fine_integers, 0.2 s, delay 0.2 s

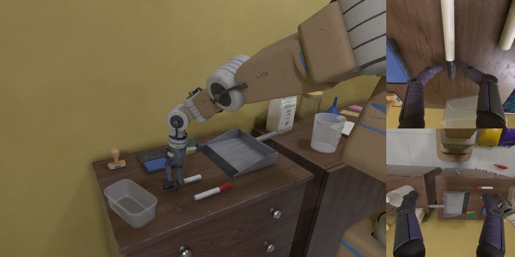R 306 -45 1173, 0 0 -100, 0 100 0, 126, tips 0 -74 146, 0 74 147. L 512 324 818, 7 10 -99, -100 2 -7, 33, tips 0 25 146, 0 -24 147. Camera -125 592 1333, 80 -43 -42, -47 -88 1
30576,-4480,117267,-5,-31388,37,12610,0,-7439,14612,0,7363,14674,51204,32450,81783,-21256,21523,315,3274,0,2491,14606,0,-2443,14658

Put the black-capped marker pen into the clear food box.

30504,-4484,117292,-2,-31406,27,12610,0,-7436,14613,0,7360,14675,51253,32446,81760,-21236,21507,290,2538,0,1999,14611,0,-1943,14658
